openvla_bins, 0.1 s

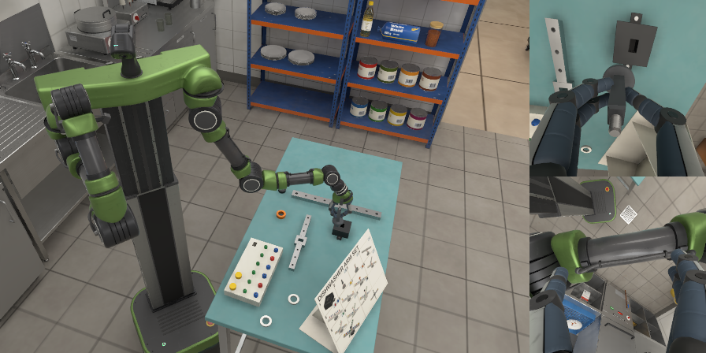R -505 -58 1211, -3 74 68, 47 61 -64, 126, tips 0 -75 146, 12 74 147, -12 74 147. L 342 175 1953, -3 74 67, 96 22 -19, 10, tips 0 14 145, 12 -14 146, -12 -13 147. Base. Camera 2451, 3 -74 -68

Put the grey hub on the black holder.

128 128 128 128 128 128 255 128 128 128 128 128 128 128 128 128 128 128 128 128 128 128 0 128 128 128 128 128 128 128 128 128 119 141 125
